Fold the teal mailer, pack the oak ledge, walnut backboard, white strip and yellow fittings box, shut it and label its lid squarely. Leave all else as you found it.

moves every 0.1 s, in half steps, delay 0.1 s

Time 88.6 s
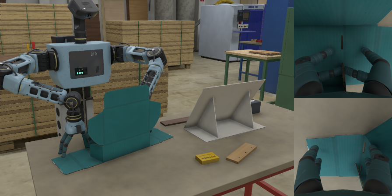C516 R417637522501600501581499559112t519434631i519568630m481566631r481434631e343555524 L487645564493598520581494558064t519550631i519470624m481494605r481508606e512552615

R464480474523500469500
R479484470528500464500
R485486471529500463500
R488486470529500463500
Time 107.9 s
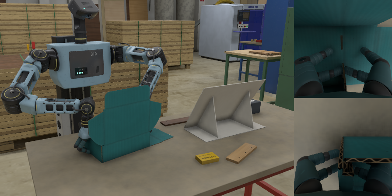C516 R433648531499600498579502561010t519487609i519513609m481513609r481487609e358585529 L487645564493598519581494559064t519549631i519469624m481494605r481508606e511552615

L499510502t500499500i500499501m500501499r500498499
L501502503t500501500i500499502m500499500r500501500
L502492501t500503500i500497507m500497500r500503500
R495528497i500496499m500496497 L501486498t500506500i500495507m500495500r500505500
L501484498t500516500i500477507m500472512r500527512
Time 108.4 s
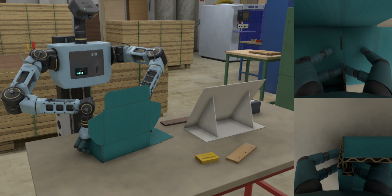C516 R433648531499600498579502562010t519487609i519513609m481513609r481487609e358585529 L487644564492598519581495558065t519550631i519469626m481493605r481510607e512552616

L500488496i500468503m500456525r500543524
Li500476501m500450524r500550522
Li500483498m500464515
hold
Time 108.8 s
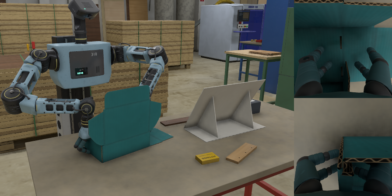C516 R433648531499600498579502561010t519487609i519513609m481513609r481487609e358585529 L487642564492598518581496558109t519566631i519440633m481450630r481553630e513550617

Lm500487499r500508500
Ri500496499 Lm500490498
Lm500495499
hold
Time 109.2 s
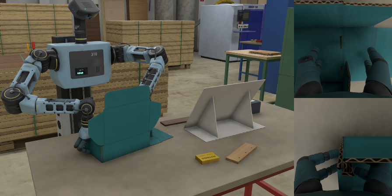C516 R433648531499600498579502561010t519487609i519513609m481513609r481487609e358585529 L487642564492598518581496558112t519566631i519435632m481435631r481566631e513550617

hold
hold
Lm500501500
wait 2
Lm500502500
Ri500496498
L499500502498500499500
L497496507493498497500m500502501
L496492518486496493500
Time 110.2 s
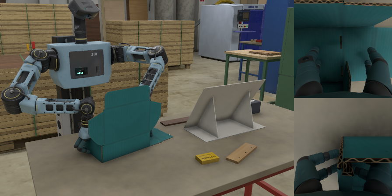C516 R433648531499600498579502561010t519487609i519513609m481513609r481487609e358585529 L487642565492598518581496558112t519566631i519435632m481434630r481566631e513550617

L490486531476496491500m500500501
L504484548472496489500e542468570
L533486566475496493500m500499500e551480594
L565490579485496495500e558500622
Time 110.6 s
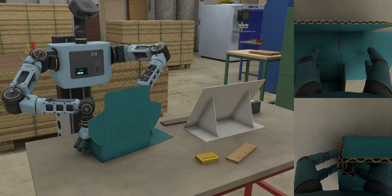C516 R433648531499600498579502561010t519487609i519513609m481513609r481487609e358585529 L487640569497600506580499560112t519566631i519435632m481434631r481566631e517546624

L590496586e552514630
L599500590e543528639
L599500595e531528642
L584500603e518532645
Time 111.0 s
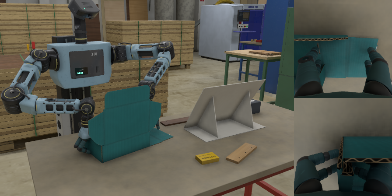C516 R433648531499600498579502561010t519487609i519513609m481513609r481487609e358585529 L501639584498600498579502561112t519566631i519435632m481434631r481566631e527548650

L559500616
L517502619
Rm500497497 L466506610e483524616
Ri500497498 L430508580e488524569
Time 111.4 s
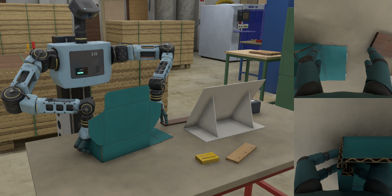C516 R433648531499600498579502561010t519487609i519513609m481513609r481487609e358585529 L510638600499600498579502561112t519566631i519435632m481434631r481566631e528551667

L415508535
L436504481
L474502433
L503504400
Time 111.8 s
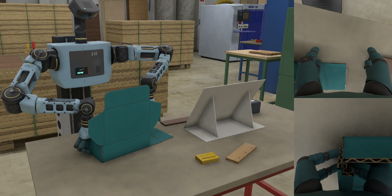C516 R433648531499600498579502561010t519487609i519513609m481513609r481487609e358585529 L499639609499600499579501561112t519566631i519435632m481434631r481566631e527554673

L514508381
L505512372e497502379
L491516368
Ri500496498m500496498 L472514375
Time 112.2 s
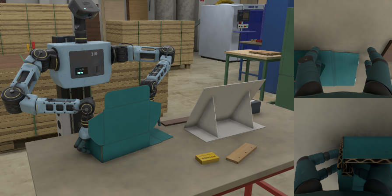C516 R433648531499600498579502561010t519487609i519513609m481513609r481487609e358585529 L500641590499600500579501561112t519566631i519435632m481435632r481566631e527554651

L451508391m500499499
L435504421
L429502458i500497498
L435502487i500496498
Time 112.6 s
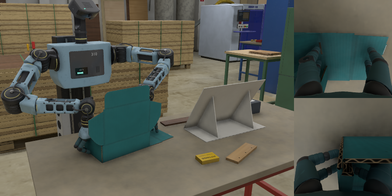C516 R433648531499600498579502561010t519487609i519513609m481513609r481487609e358585529 L493642574499600500579501561112t519566631i519437632m481434631r481566631e523557635

L450502503i500495498
L475502502e497496492
L502502496i500496499
L535500492
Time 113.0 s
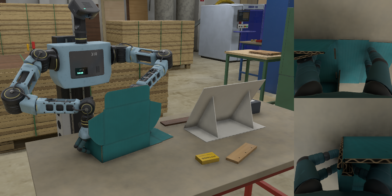C516 R433648531499600498579502561010t519487609i519513609m481513609r481487609e358585529 L485642574499600499579501561112t519566631i519434631m481434631r481566631e523557634

L564498495
L578492517
L575480553
L562474571495500506500i500502500
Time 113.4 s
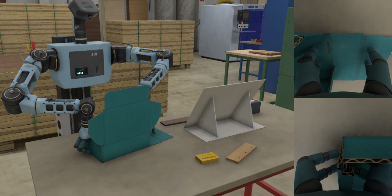C516 R433648531499600498579502561010t519487609i519513609m481513609r481487609e358585529 L495641575499600499579502561112t519566631i519431630m481434631r481566631e525556640

L548472562485500517500
Rm500495498 L539476540478500527500i500502500
L533480520475500535500e505500597
L533482509474500536500
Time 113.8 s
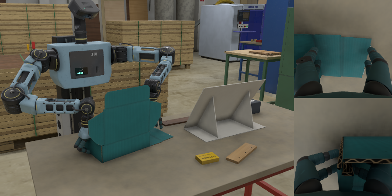C516 R433648531499600498579502561010t519487609i519513609m481513609r481487609e358585529 L502637585489599491578514561112t519566631i519434630m481434631r481566631e528555659

L531482504471500537500
Rm500496497 L531482504471500537500
L531484504471500537500
L531484504471500537500
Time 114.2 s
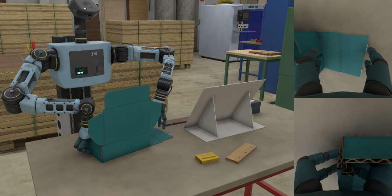C516 R433648531499600498579502562010t519487609i519513609m481513609r481487609e358585529 L507634586469592476573539556112t519566631i519434630m481434631r481566631e527556670

L532486502471500537500
L533486504471500537500
L533484504470500537500
L531484504469498538500
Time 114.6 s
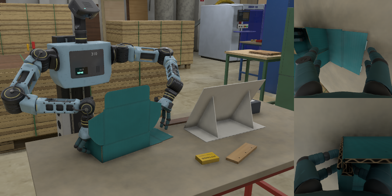C516 R433648531499600498579502562010t519487609i519513609m481513609r481487609e358585529 L511631587453581464564559549112t519566631i519434630m481434631r481566631e526558675

L530484503469498538500
L530486501471500537500
L530486501471500537500
L529486500472500536500
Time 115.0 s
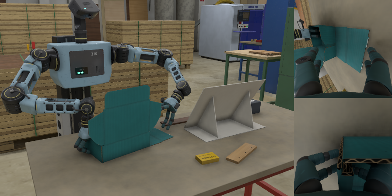C516 R433648531499600498579502562010t519487609i519513609m481513609r481487609e358585529 L517628588436559451547580536112t519566631i519434630m481434631r481566631e525562677

Ri500496499 L526488501474498532500
L520490500479498526500
L513494500484500519500e495530491
L508496497
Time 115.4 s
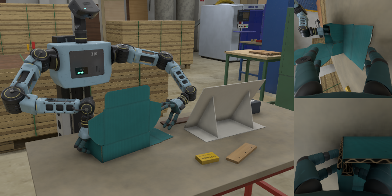C516 R433648531499600498579502562010t519487609i519513609m481513609r481487609e358585529 L520626588428542444533591526112t519566631i519434630m481434631r481566631e525565675

Ri500496498
hold
hold
Rm500497497
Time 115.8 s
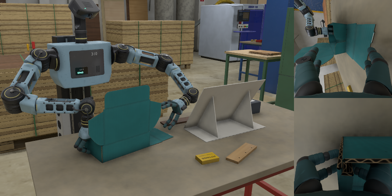C516 R433648531499600498579502561010t519487609i519513609m481513609r481487609e358585529 L521625588426536443529593522112t519566631i519434630m481434631r481566631e525568674

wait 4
L498500495
hold
Rm500496498
hold
hold
L492512494
L486522493
Ri500497498 L486526493e496520498
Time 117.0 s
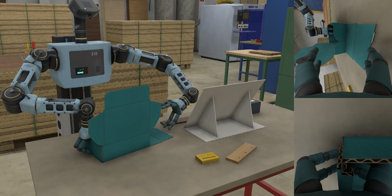C516 R433648531499600498579502561010t519487609i519513609m481513609r481487609e358585529 L521626588426536443529593522112t519566631i519434630m481434631r481566631e525568674

L488524492500498500500e496522500
L490518489e496520500
L485510484e496516500
L482504483
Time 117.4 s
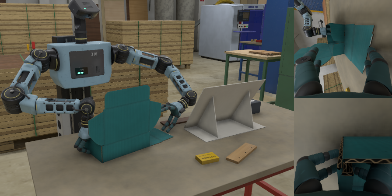C516 R433648531499600498579502561010t519487609i519513609m481513609r481487609e358585529 L519629587427536443529593522112t519566631i519434630m481434631r481566631e524571674

L480502482i500500501
L480502482
L480502482t499501500e496514498
Le496514498
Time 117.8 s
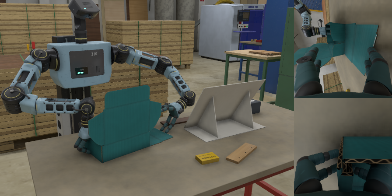C516 R433648531499600498579502561010t519487609i519513609m481513609r481487609e358585529 L517629585427537443530593523112t519567631i519434631m481434631r481567631e524572675

L484504486
L486496487t499498501
L486484487r500498501
L486474487t500496502
